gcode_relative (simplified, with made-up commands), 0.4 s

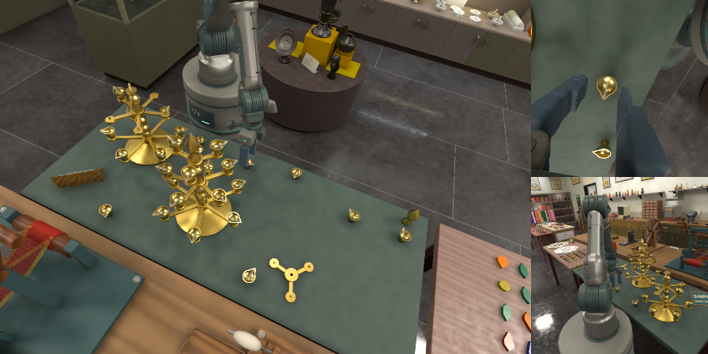R 274 345 67, -3 -1 -100, -98 -19 3, 50. Base. Camera 874 710 878, -53 -26 -81, -54 84 9

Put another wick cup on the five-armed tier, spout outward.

G91 G1 X-1.4 Y0.6 Z-7.0 A0.0 B0.0 C-0.2 S49.9
